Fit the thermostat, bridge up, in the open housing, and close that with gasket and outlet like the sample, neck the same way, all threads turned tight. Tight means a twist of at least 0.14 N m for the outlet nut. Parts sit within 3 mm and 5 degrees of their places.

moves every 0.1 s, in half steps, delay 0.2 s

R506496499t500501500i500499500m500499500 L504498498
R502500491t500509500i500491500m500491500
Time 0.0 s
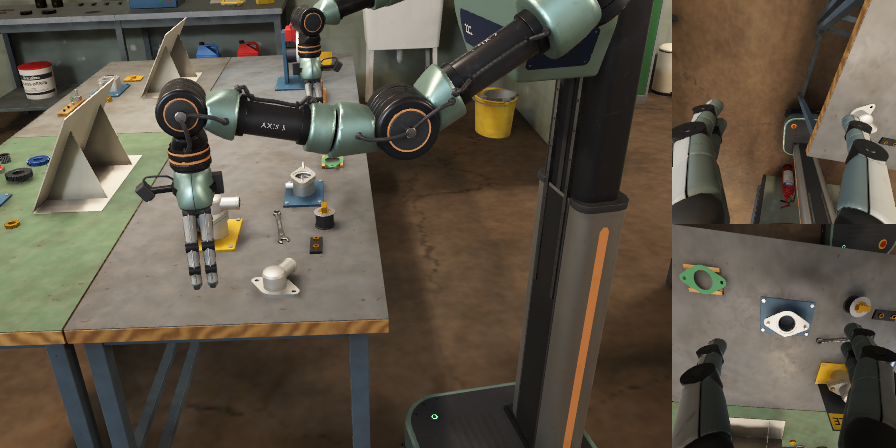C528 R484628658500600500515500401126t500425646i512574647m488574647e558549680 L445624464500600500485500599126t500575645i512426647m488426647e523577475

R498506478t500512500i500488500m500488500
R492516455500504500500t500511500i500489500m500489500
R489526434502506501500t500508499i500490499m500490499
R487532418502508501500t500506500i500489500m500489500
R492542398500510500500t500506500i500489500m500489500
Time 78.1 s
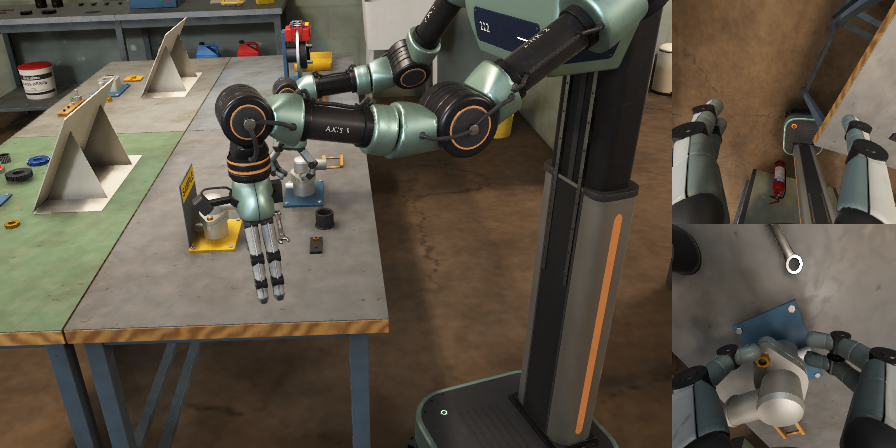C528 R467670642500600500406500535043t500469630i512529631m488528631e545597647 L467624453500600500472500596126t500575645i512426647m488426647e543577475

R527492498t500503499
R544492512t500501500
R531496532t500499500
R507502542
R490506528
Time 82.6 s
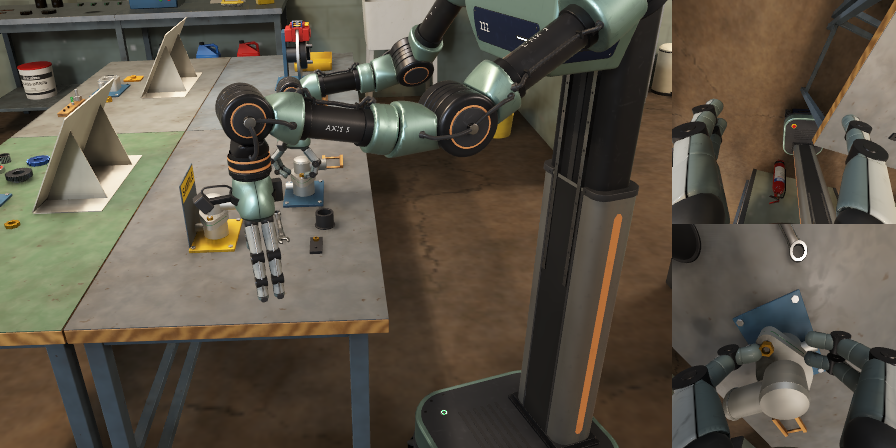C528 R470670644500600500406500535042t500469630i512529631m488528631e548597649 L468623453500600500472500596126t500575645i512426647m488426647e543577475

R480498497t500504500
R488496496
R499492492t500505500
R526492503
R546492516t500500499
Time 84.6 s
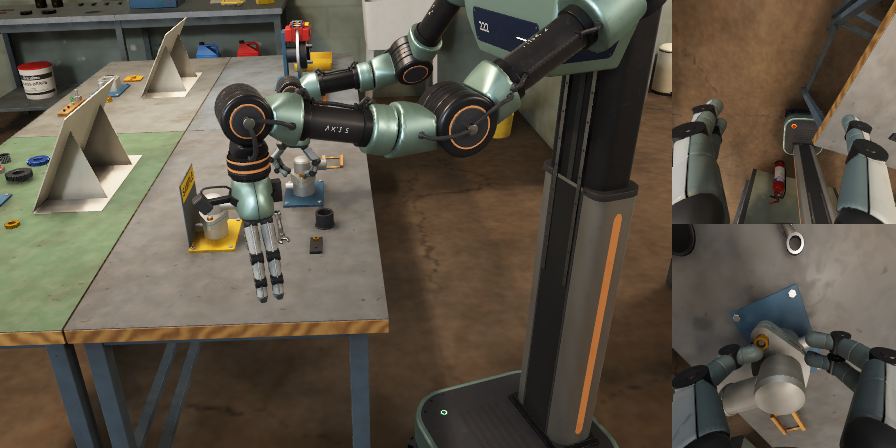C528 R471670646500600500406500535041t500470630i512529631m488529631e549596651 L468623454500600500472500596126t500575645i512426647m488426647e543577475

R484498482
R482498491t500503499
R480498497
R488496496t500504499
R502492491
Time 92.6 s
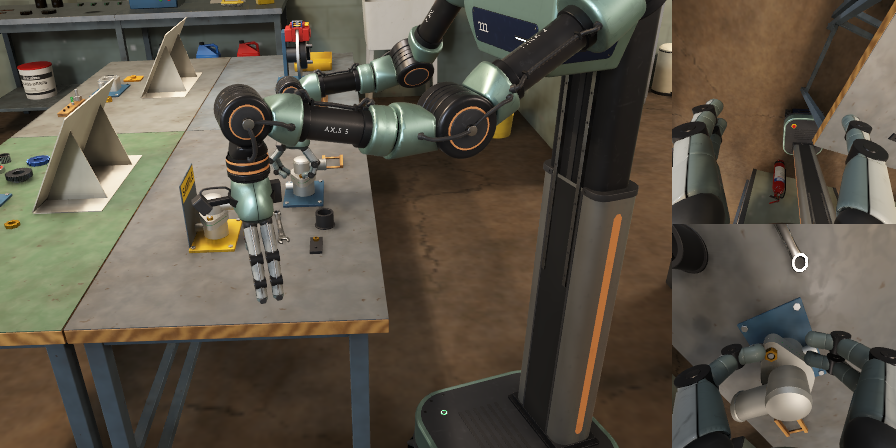C528 R472669645500600500406499535039t500472629i512529631m488528631e550596652 L468623453500600500472500596126t500575645i512426647m488426647e543577475

R485504506t500499500
R492500488
R502498481
R503498477
R499498476t500501500
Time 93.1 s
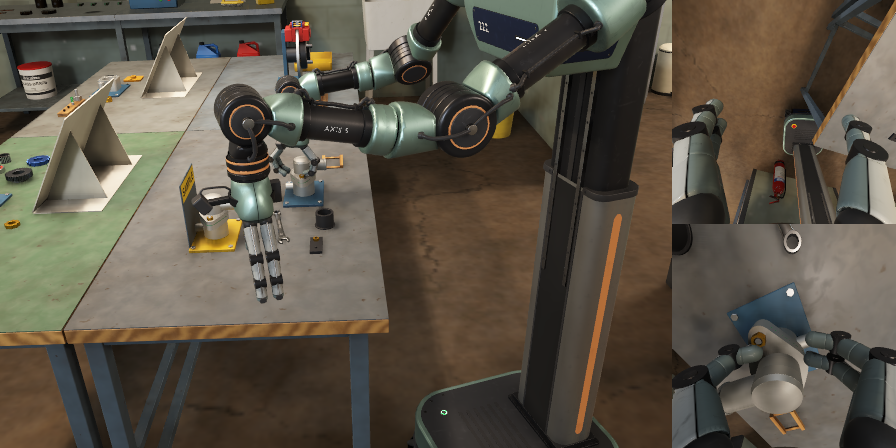C528 R470670647500600500406500535041t500470629i512529631m488528631e548596651 L467623453500600500472500596126t500575645i512426647m488426647e543577475

R490498477
R485498480t500502500
R482498488t500503500
R480498497t500504500
R488496496t500505500
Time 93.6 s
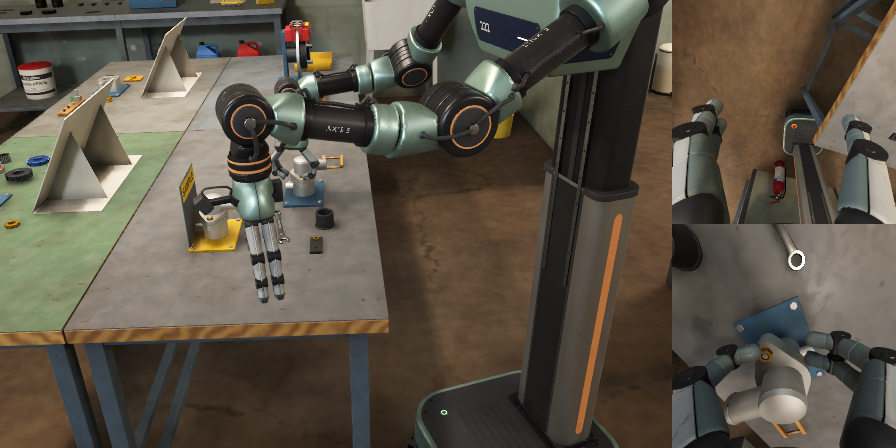C528 R468670642500600500406500535043t500468630i512529631m488528631e546597648 L468624453500600500472500596126t500575645i512426647m488426647e543576475

R500492490t500505499
R527492498
R544492512t500500499
R533496532t500498500
R509502546
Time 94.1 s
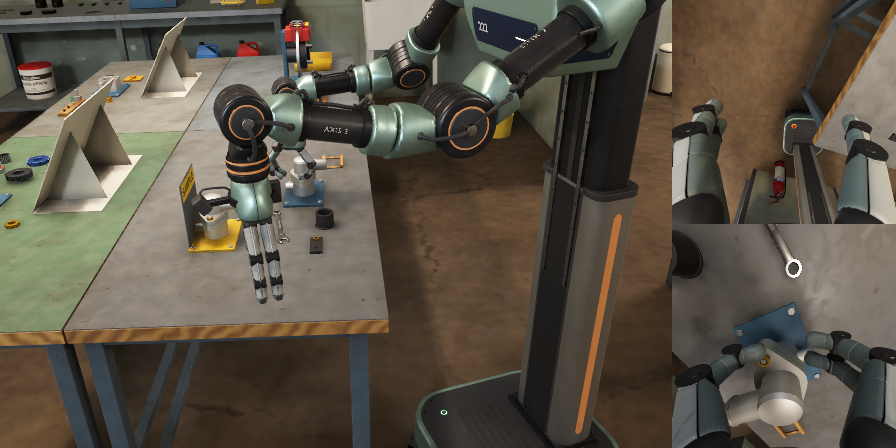C528 R470669642500600500406500535038t500473629i512529631m488528631e549597650 L467624453500600500472500596126t500575645i512426647m488426647e543577475

R489504530
R485504506
R493500487
R505498481
R503498477
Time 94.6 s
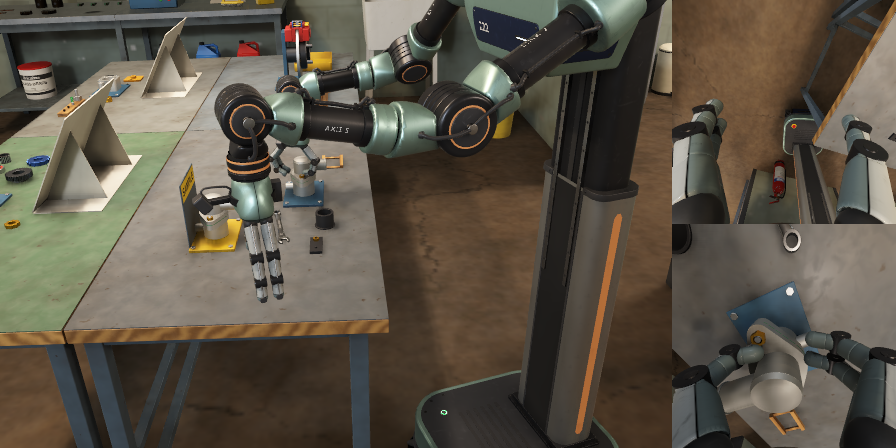C528 R470670648500600500406500535040t500471629i512529631m488528631e548595651 L467624453500600500472500596126t500575645i512426647m488426647e543577475

R499498476
R490498477
R485498480
R480498489t500503500
R480498497
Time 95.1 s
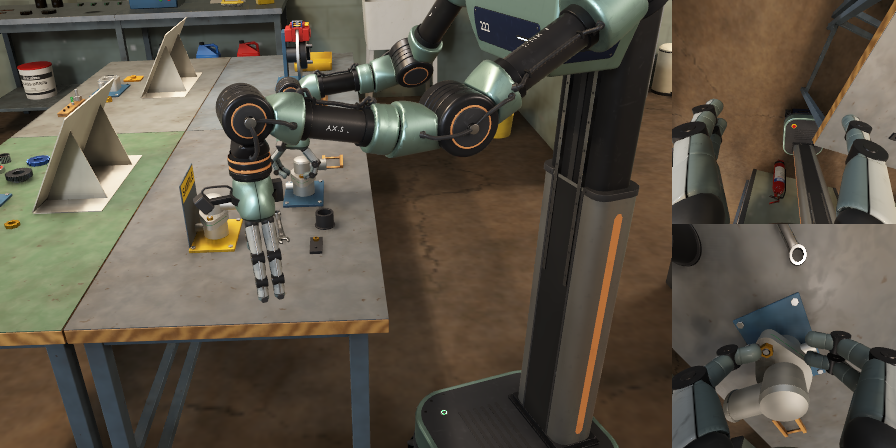C528 R469670643500600500406500535043t500468629i512529631m488528631e547597648 L468623453500600500472500596126t500575645i512426647m488426647e543576475

R488496496t500504500
R500492490t500505500
R522492498t500506499
R544494512t500502500
R533496532t500499500
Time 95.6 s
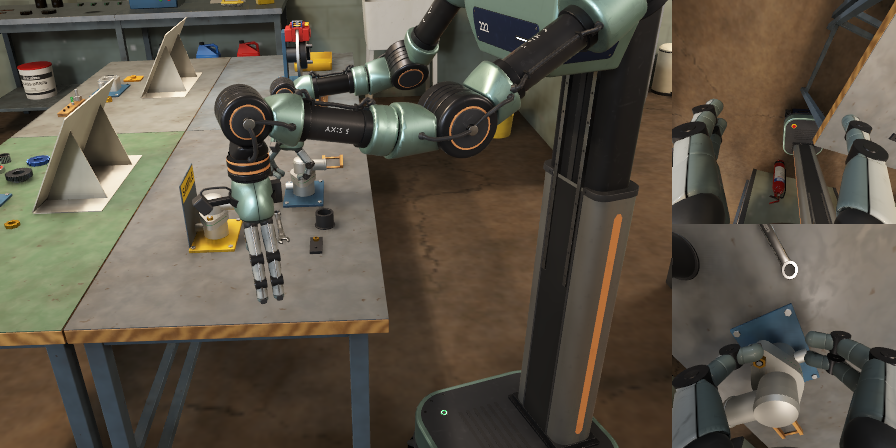C528 R468669641500600500406500535039t500472630i512529631m488528631e547597647 L467624453500600500472500596126t500575645i512426647m488426647e543577475

R509500546t500498500
R491504531
R485504506
R493500487
R502498481
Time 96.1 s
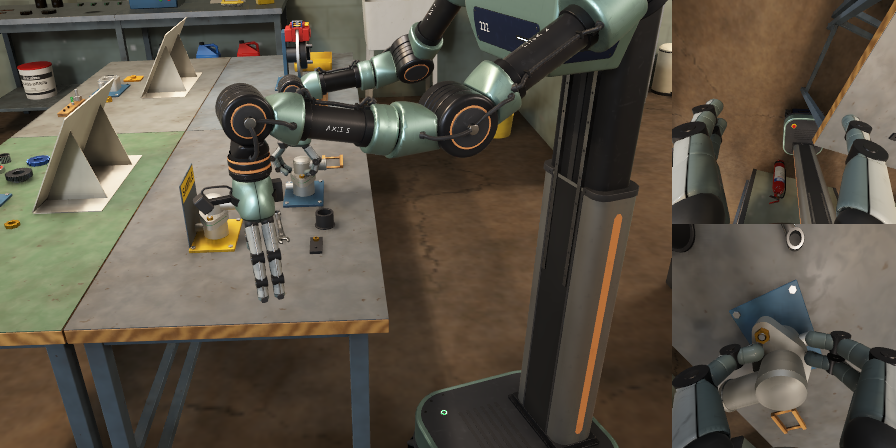C528 R470670648500600500406500535040t500471630i512529631m488528631e548595652 L467623453500600500472500596126t500575645i512426647m488426647e543577475

R503498477
R499498476
R492498475
R485498480t500502500
R480498489
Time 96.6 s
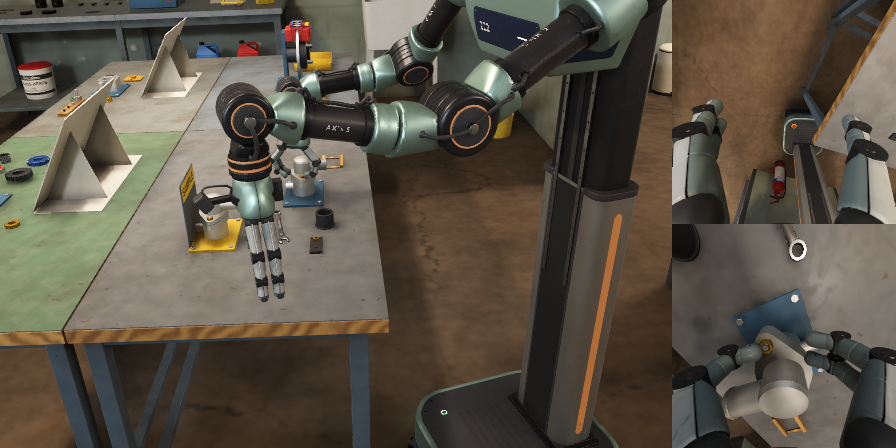C528 R470670644500600500406500535043t500469630i512529631m488528631e548597649 L468623454500600500472500596126t500575645i512426647m488426647e543577475

R480498497t500504499
R489496494
R502494491t500505499
R526492503
R544492515t500500501
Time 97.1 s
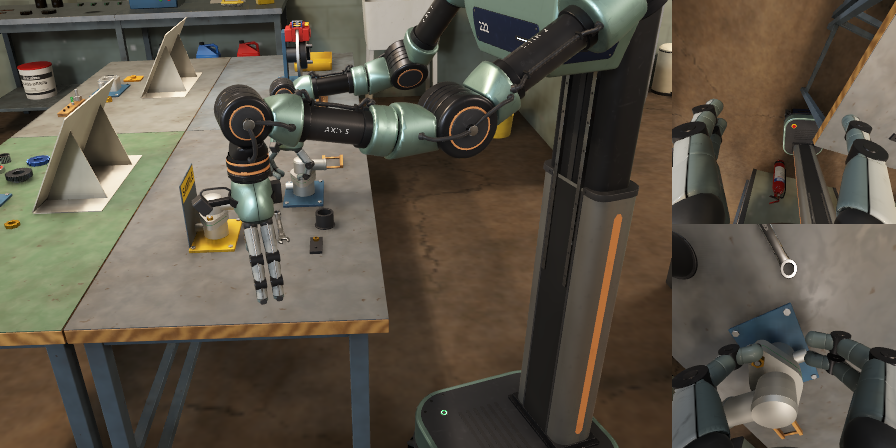C528 R466669641500600500406500535040t500472629i512529631m488528631e545597646 L467624453500600500472500596126t500575645i512426647m488426647e543577475

R539494518t500498500
R525496517t500498500
Rt500499500
R501498498
hold
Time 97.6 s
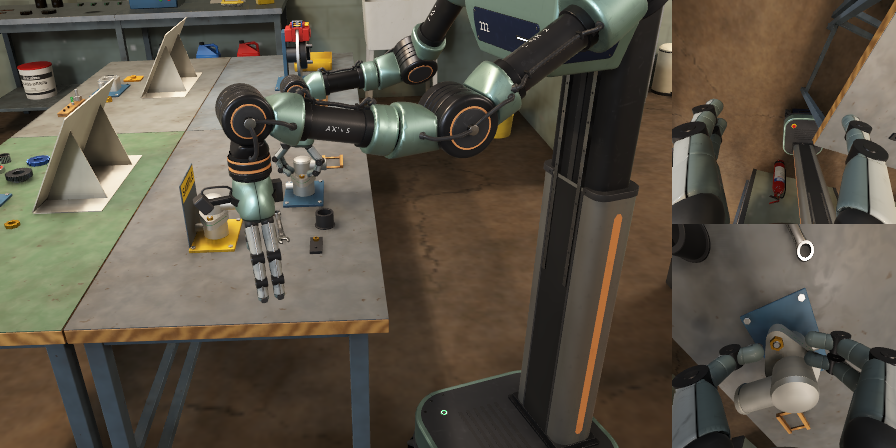C528 R473669645500600500406500535040t500471629i512529631m488528631e551596653 L468623454500600500472500596126t500575645i512426647m488426647e543577475

hold
R496500515
R490502528
R485504522
R486504502
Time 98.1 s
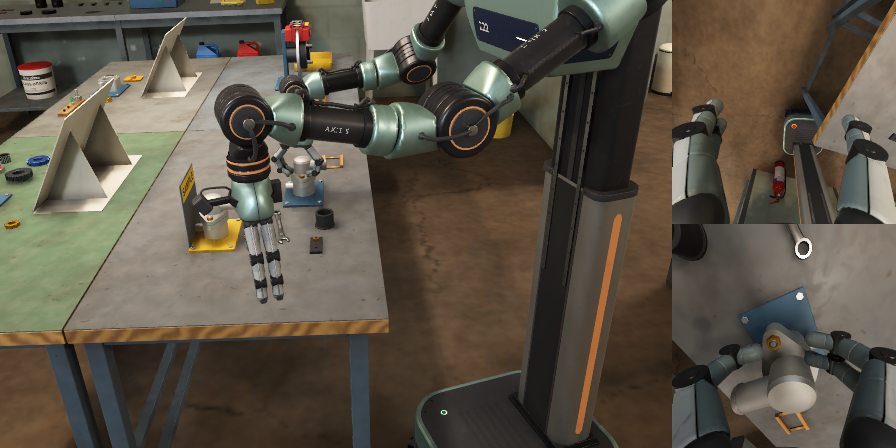C528 R472669647500600500406500535040t500471630i512529631m488528631e550595653 L468623453500600500472500596126t500575645i512426647m488426647e543577475

R494500488
R504498483
R503498477
R497498475
R490498477
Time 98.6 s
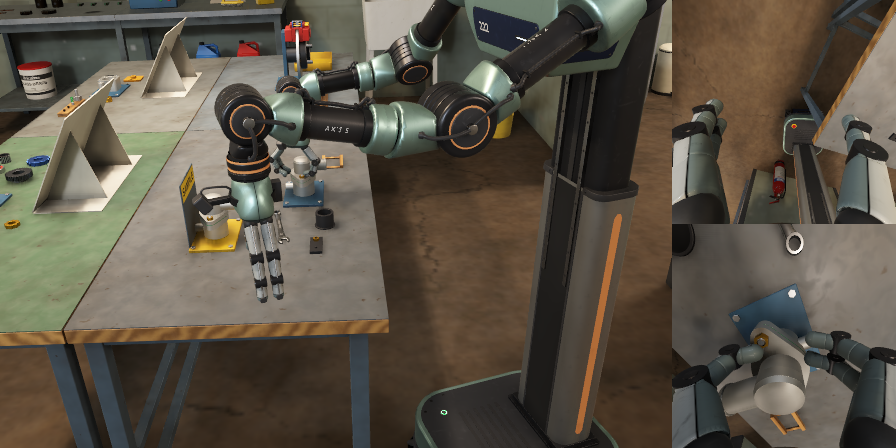C528 R470670646500600500406500535041t500470630i512529631m488528631e549596651 L467623454500600500472500596126t500575645i512426647m488426647e543577475

R485498483t500502500
R482498491
R481498495t500504499
R489496494
R502494491t500504499
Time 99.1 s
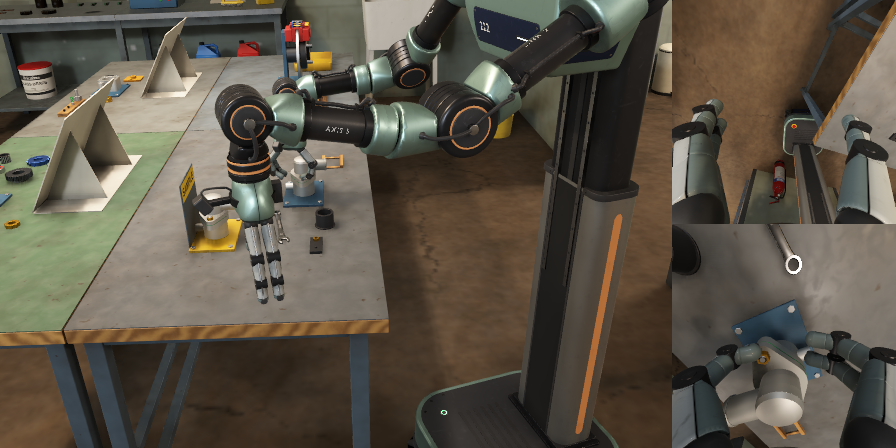C528 R467670642500600500406500535043t500469630i512529631m488528631e545597647 L467624453500600500472500596126t500575645i512426647m488426647e543577475

R527492498t500503500
R544492512t500500501
R531496532t500499500
R507502542t500498500
R490504528
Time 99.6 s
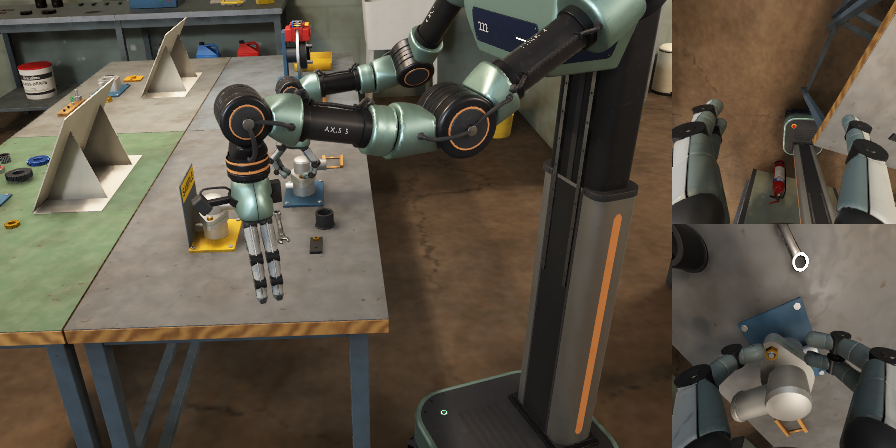C528 R472669644500600500406500535039t500472630i512529631m488528631e550596652 L468623453500600500472500596126t500575645i512426647m488426647e543577475

R486504504
R493500489
R502498481
R503498477t500501500
R499498476
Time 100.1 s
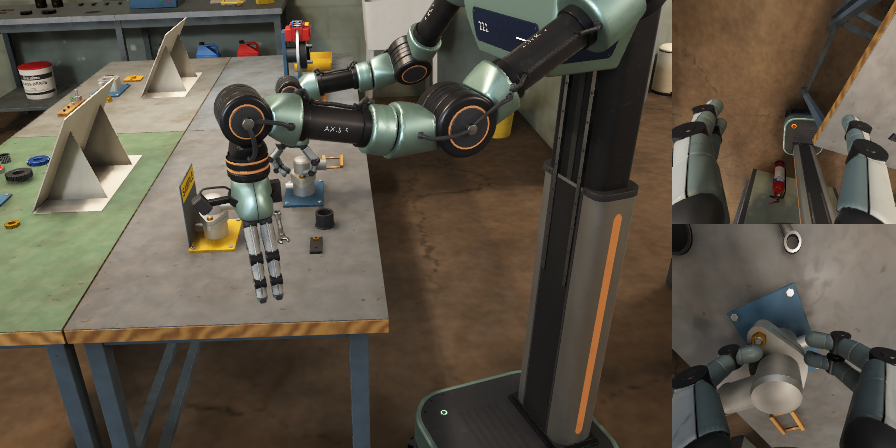C528 R470670647500600500406500535041t500470629i512529631m488528631e548596651 L467623453500600500472500596126t500575645i512426647m488426647e543577475

R491498480
R484498482t500502500
R482498488t500503500
R481498495t500504500
R489496494t500505500
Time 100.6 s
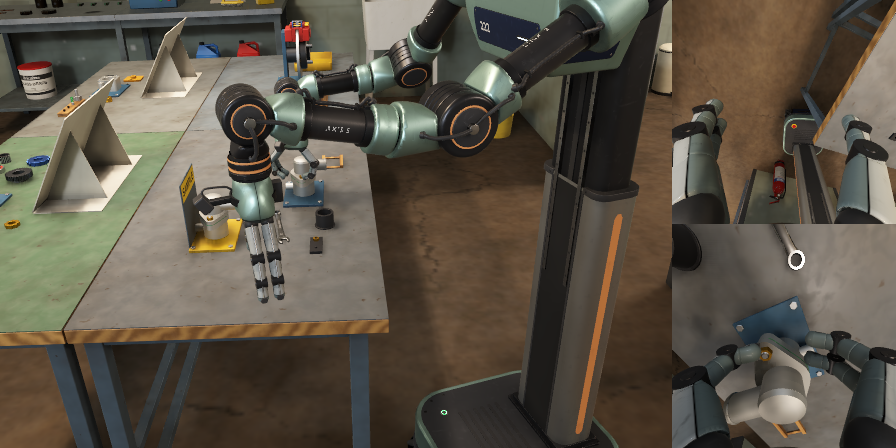C528 R468670642500600500406500535043t500468630i512529631m488528631e546597648 L468624453500600500472500596126t500575645i512426647m488426647e543576475

R500492490t500505499
R522492498t500505499
R541494513t500501500
R532496533t500499500
R511500544t500498500
